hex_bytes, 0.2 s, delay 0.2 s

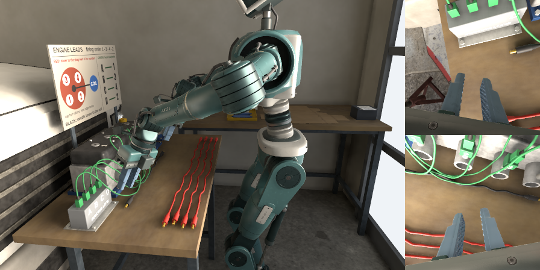R -152 334 1019, -42 90 14, -27 -27 93, 24. L -230 371 690, -43 90 -3, 50 27 82, 24. Base. Camera 512, -1 31 95, 100 2 0

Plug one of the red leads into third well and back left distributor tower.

64E9878897F070467CC8C7BD8A37F380570097CC8C800800800
